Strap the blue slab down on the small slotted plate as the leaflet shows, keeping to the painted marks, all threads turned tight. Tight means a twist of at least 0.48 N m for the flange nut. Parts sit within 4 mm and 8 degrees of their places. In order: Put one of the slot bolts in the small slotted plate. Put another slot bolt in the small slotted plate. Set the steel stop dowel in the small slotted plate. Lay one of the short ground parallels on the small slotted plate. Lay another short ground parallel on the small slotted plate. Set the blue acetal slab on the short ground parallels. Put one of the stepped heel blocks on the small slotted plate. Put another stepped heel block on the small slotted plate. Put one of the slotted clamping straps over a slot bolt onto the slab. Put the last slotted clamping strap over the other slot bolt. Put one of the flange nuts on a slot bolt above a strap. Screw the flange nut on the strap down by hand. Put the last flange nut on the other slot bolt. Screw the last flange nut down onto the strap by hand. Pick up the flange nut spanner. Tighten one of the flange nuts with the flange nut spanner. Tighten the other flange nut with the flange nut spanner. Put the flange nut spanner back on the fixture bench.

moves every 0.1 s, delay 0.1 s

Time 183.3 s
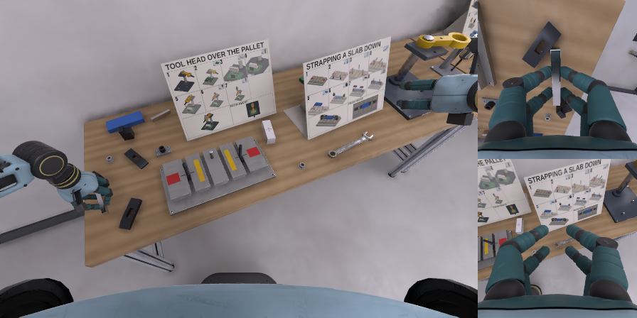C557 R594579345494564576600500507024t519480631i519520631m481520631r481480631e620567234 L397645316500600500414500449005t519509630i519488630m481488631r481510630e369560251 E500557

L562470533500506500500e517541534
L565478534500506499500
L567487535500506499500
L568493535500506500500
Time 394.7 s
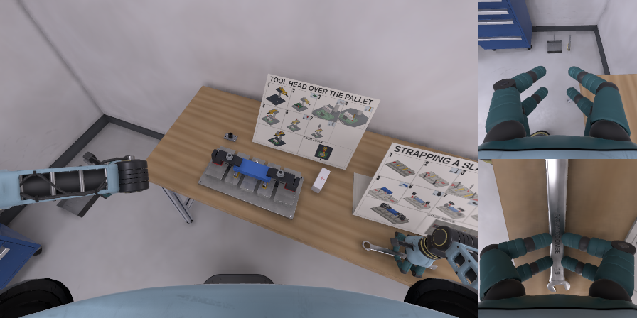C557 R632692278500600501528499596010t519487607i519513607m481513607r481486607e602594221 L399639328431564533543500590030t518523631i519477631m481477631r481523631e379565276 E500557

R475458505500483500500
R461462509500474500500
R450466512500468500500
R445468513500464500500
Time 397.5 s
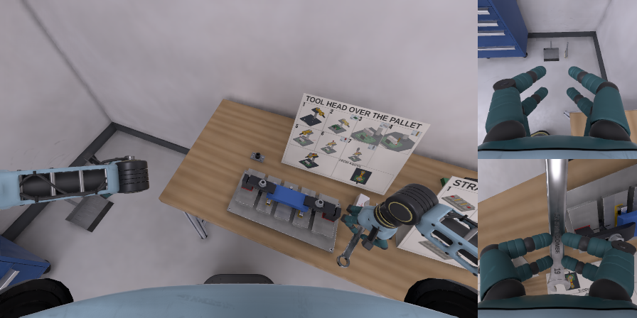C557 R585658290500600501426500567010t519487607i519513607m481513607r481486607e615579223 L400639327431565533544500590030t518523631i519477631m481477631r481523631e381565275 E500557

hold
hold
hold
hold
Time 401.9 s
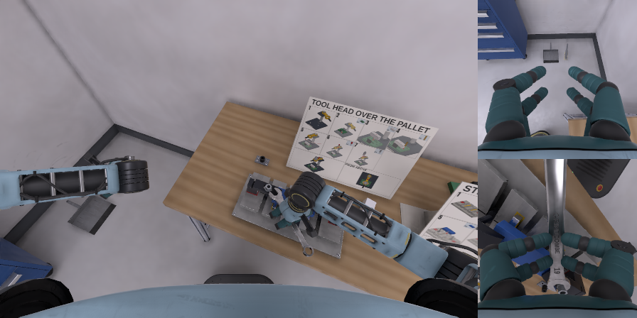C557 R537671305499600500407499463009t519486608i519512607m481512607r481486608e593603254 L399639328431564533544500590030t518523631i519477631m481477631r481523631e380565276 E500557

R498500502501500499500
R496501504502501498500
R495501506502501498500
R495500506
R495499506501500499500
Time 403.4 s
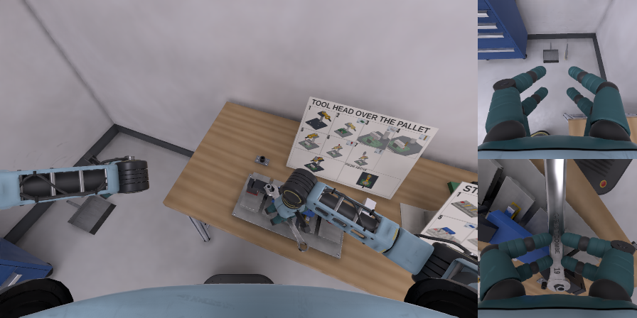C557 R534671309502600502407502464009t519487608i519512607m481513607r481486608e589605257 L399639328431564533544500590030t518523631i519477631m481477631r481523631e380565276 E500557

R494502506500501500500
R491501502500507500500
R488500498500514500500
R485500495500519500500
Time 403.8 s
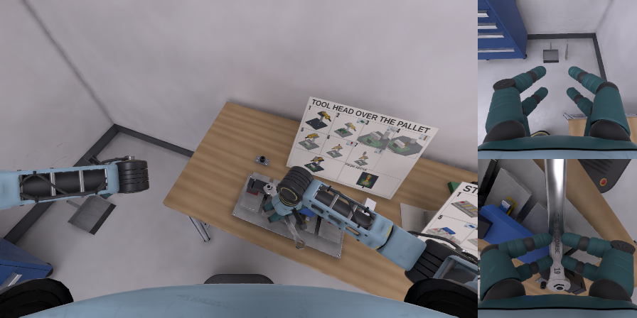C557 R532672310502600501406502467009t519486608i519512607m481513607r481486608e586607258 L399639328431564533544500590030t518523631i519477631m481477631r481523631e380565276 E500557

R483500495501521500500
R482499496500522500500
R482499497500522500500
R482499498500522500500
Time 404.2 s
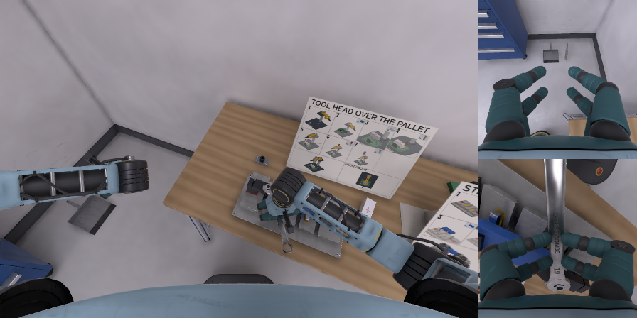C557 R526672309502600501401502489009t519486608i519512607m481513607r481486608e581610257 L399639328431564533543500590030t518523631i519477631m481477631r481523631e380565276 E500557

R482499499500522500500
R482499500500522500500
R482499501500522500500
R482499502500522499500
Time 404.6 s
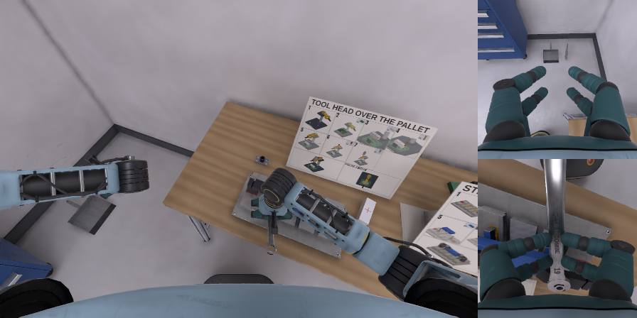C557 R521672309502600501401502514009t519486608i519512607m481513607r481486608e575612257 L399639328431564533543500590030t518523631i519477631m481477631r481523631e380565276 E500557

R483499503500522499500e475507498
R483499504500522500500
R483499505500522500500
R484500507501522500500
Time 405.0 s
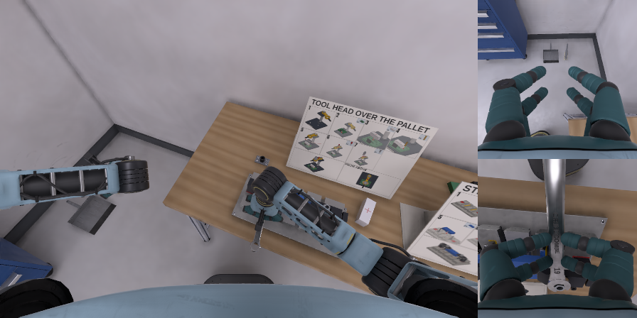C557 R515672310503600500407503537009t519486608i519512607m481512607r481486608e567614256 L399639328431564533543500590030t518523631i519477631m481477631r481523631e380565276 E500557

R484500508501522500500
R485500509501522500500
R485499510500523500500
R485499511500523500500
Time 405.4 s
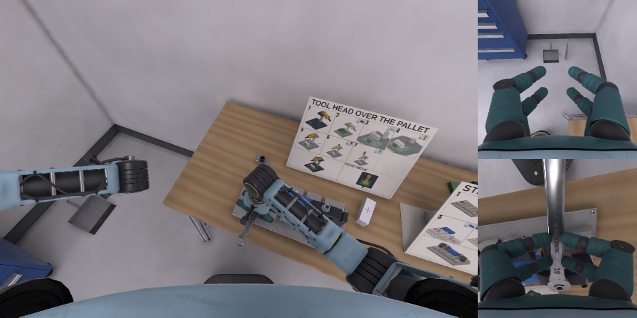C557 R510672313503600500419502558009t519486608i519512607m481512607r481486608e560615257 L399639328431564533543500590030t518523631i519477631m481477631r481523631e380565277 E500557

R487499511500521500500
R491499508500516500500m500487490r500516484
R495499505
hold
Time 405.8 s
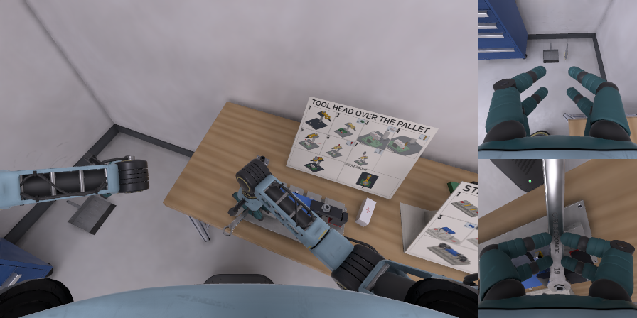C557 R507672316503600499433503574009t519486608i519512607m481512607r481486608e555615258 L399639328431564533544500590030t518523631i519477631m481477631r481523631e380565277 E500557

hold
hold
R497499504500506500500
R494499507500511500500
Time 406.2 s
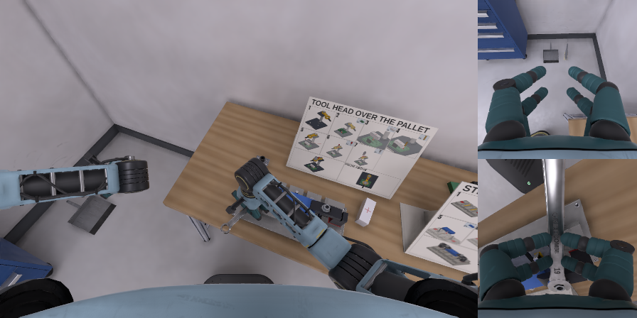C557 R506673316503600499434503575009t519486608i519512607m481512607r481486608e554615259 L399639328431564533544500590030t518523631i519477631m481477631r481523631e380565277 E500557

R492499510500516500500
R492499510500516500500
R495499508500512500500i499487489
hold
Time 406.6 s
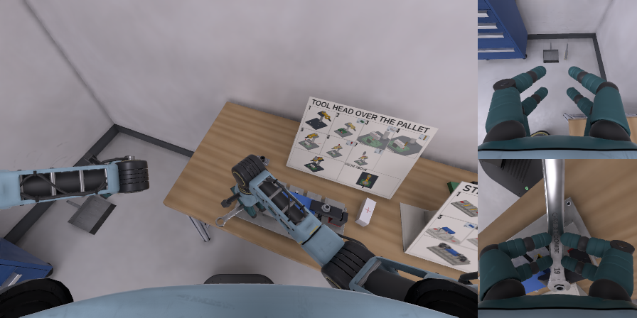C557 R504673319503600498447503585009t519486608i519511607m481512607r481486608e550614260 L399639328431564533544500590030t518523631i519477631m481477631r481523631e380565277 E500557

hold
hold
R498499504500506500500
R496499508500511500500
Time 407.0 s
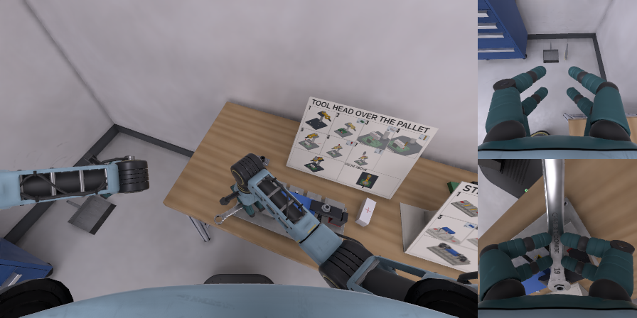C557 R504673320503600498449503586009t519486608i519511607m481512607r481486608e550614261 L399639328431564533544500590030t518523631i519477631m481477631r481523631e380565277 E500557

R495499510500514500500
R495499510501514500500
R496499508501511500500t500510492i499488490m499487491r500516483
hold
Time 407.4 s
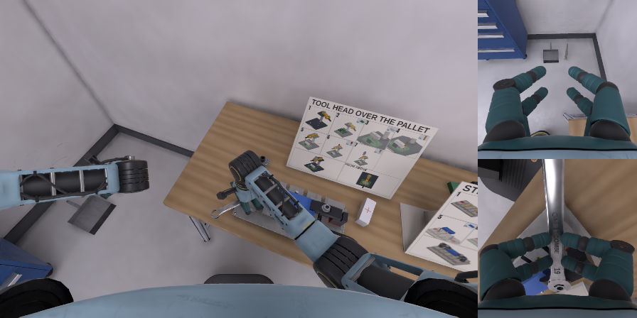C557 R502673322502600498461503592009t519486608i519511607m481512607r481486608e547613262 L399639328431564533544500590030t518523631i519477631m481477631r481523631e380565277 E500557

hold
R500499502
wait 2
R501498498500498501500
R502498496499496501500
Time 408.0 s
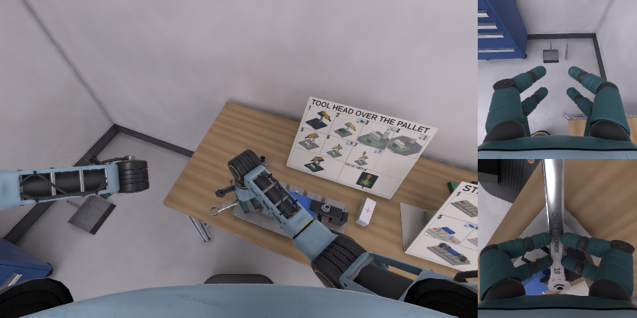C557 R502673323502600499463502593009t519486608i519511607m481512607r481486608e546613262 L399639328431564533543500590030t518523631i519477631m481477631r481523631e380565277 E500557

R499498494
R496499491499497500500
R491499488
R487499485
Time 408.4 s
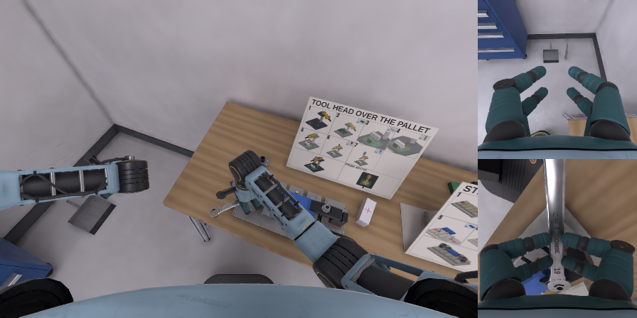C557 R501672321502600498459503591009t519486608i519512608m481513607r481486608e546613260 L399639327431565533544500590030t518523631i519477631m481477631r481523631e380565276 E500557

R485499485
R486499486
R490499489
R496499494t500508494i499485487m499485488r499515485
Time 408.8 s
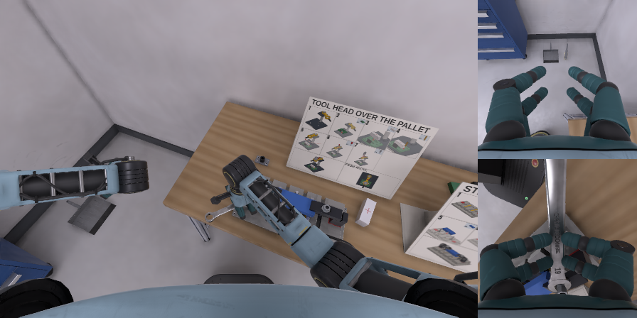C557 R497672317502600498459503591009t519488606i519513609m481514609r481487606e545614259 L399639327431565533543500590030t518523631i519477631m481477631r481523631e380565276 E500557

Rt500507496m499484487r499514488
hold
Ri499484485m499484486
hold
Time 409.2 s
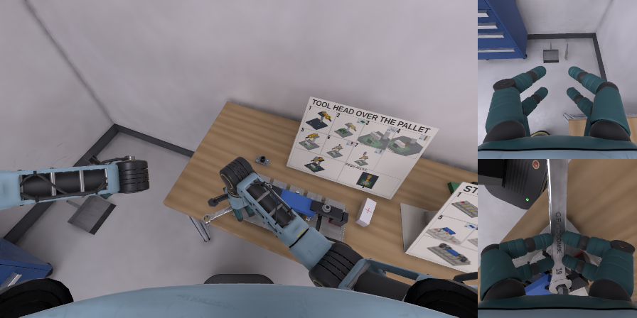C557 R496672316502600498459503591009t519488606i519513610m481514609r481488605e545614258 L399639328431564533543500590030t518523631i519477631m481477631r481523631e380565276 E500557

R500495499i499484484m499484485r499513489
R501489499
R502479500
R505468500500498500500i499484484r499513491
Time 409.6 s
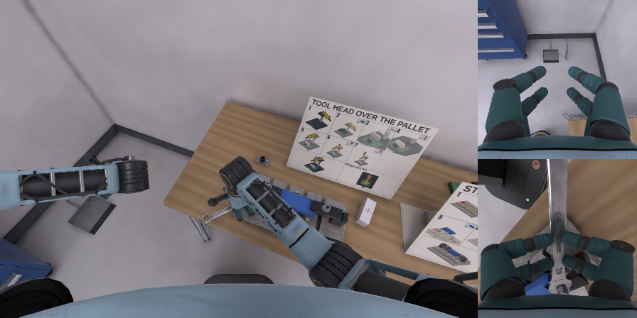C557 R496671316502600498459503591009t519488606i519513610m481514609r481488605e545614259 L399639327431565533544500590030t518523631i519477631m481477631r481523631e380565276 E500557

R514465503500493500500
R528469507500485500500
R543479512500477500500
R556488516500470500500
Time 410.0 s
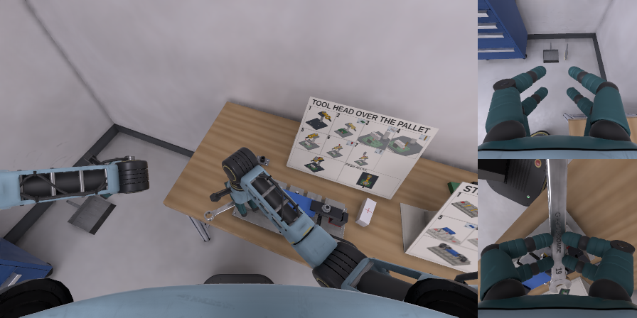C557 R501660318502600498450502587009t519488606i519513609m481514609r481487606e551614260 L400639328431565533544500590030t518523631i519477631m481477631r481523631e380565276 E500557

R562495518500467499500
R565498519500465499500t500507496i499484483m499484484r499513490
R565499519500465499500
R564498518500466500500
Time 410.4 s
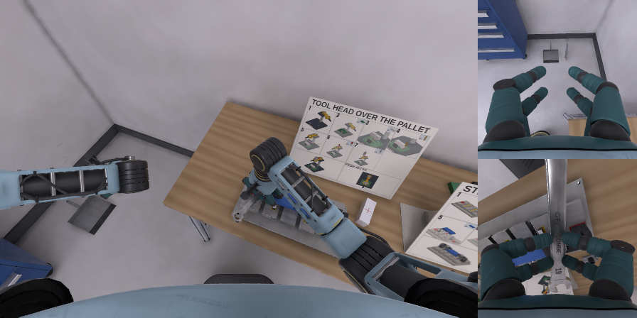C557 R520659323503600499422503563009t519487607i519513609m481513609r481487606e566612262 L399639327431564533544500590030t518523631i519477631m481477631r481523631e380565276 E500557

R560497517500468500500
R554498515500471500500
R545499513500476499500t500508494i499485486m499485487r499515488
R534499510500482499500
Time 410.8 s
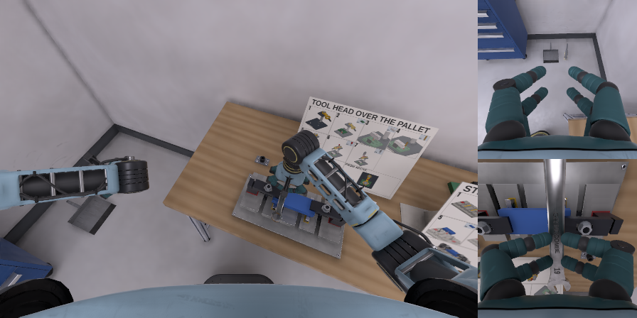C557 R539659329503600500405502531009t519486608i519512607m481512607r481486608e580608264 L399639327431564533544500590030t518523631i519477631m481477631r481523631e380565276 E500557

R522499506500489499500t500509493i499486487m499486489r499516486
R512498502500494500500
hold
hold
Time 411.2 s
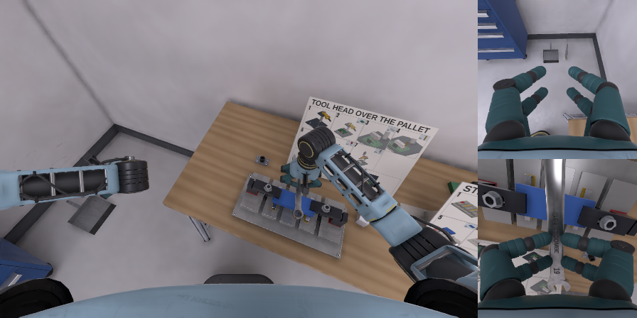C557 R547658331503600500402503519009t519486608i519512607m481512607r481486608e583606264 L399639327431564533544500590030t518523631i519477631m481477631r481523631e380565276 E500557

hold
hold
B501499496
Rt500509492i499487488m499487489 B504495484
B508489467
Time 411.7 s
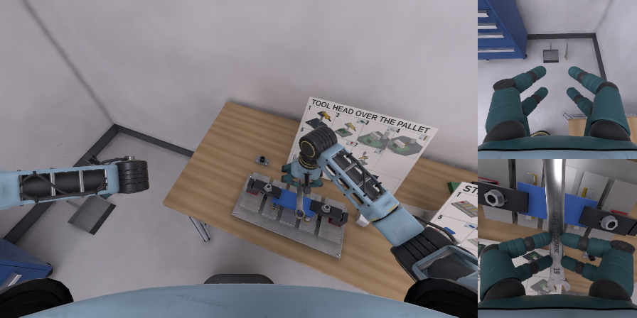C557 R547658331503600501402503518009t519486608i519512607m481512607r481486608e585606264 L399639328431565533544500590030t518523631i519477631m481477631r481523631e381565278 E500557

B512484451
B515480439
B517477432
B518475429
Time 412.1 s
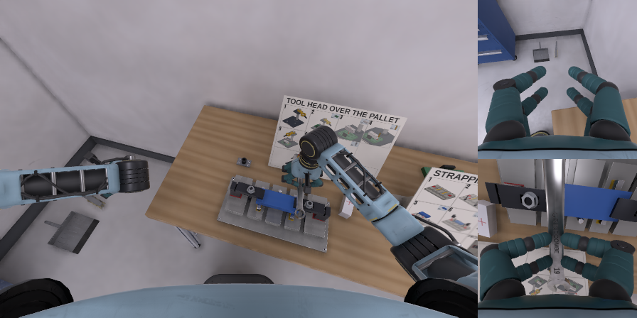C557 R547658331503600500402503518009t519486608i519512607m481512607r481486608e586606263 L400639328431565533544500590030t518523631i519477631m481477631r481523631e383565280 E500557

B517477432
B515480439
B512484451
R498498498i499487489m499487490r499516485 B508489467
